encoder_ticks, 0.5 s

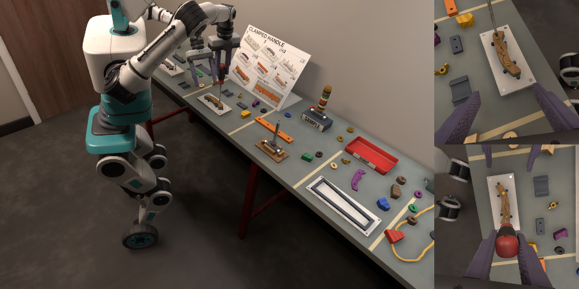R joints 131 -4 -126 75 -37 73 135, 459 35 209, 0 0 -100, 98 20 0, 33. L joints 74 71 -84 119 101 -54 -35, 415 178 70, 14 -56 -82, -97 -25 0, 90. Torso joints 321. Base. Camera 155 -1097 889, 19 69 -70, 98 -21 5
3543,1998,613,2898,1629,2879,3585,33,2886,2861,1095,3401,3192,1431,1645,90,321,0,0,2048

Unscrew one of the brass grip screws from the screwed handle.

3530,2001,618,2903,1612,2874,3542,0,2885,2860,1095,3400,3193,1431,1645,90,321,0,0,2048
